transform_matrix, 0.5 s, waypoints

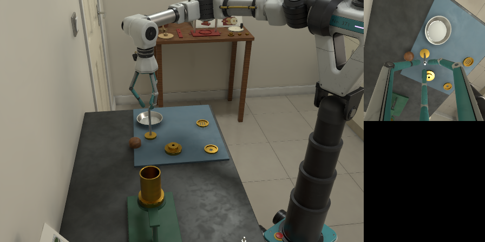R 485 -490 165, 0 1 -100, -86 52 0, 25, tips 0 -19 199, 16 9 199, -17 10 200. Base. Camera 1084 532 831, -51 -68 -53, -80 60 0
matrix: -0.517 -0.856 -0.001 0.485 -0.856 0.517 0.006 -0.490 -0.005 0.004 -1.000 0.165; gripper: 0.025; thumb: 0.000 -0.019 0.199; index: 0.016 0.009 0.199; middle: -0.017 0.010 0.200
base: 0.000 0.000 0.000

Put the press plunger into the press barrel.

matrix: -0.517 -0.856 0.001 0.484 -0.856 0.517 0.007 -0.490 -0.006 0.003 -1.000 0.119; gripper: 0.016; thumb: 0.000 -0.014 0.199; index: 0.012 0.007 0.199; middle: -0.012 0.006 0.200
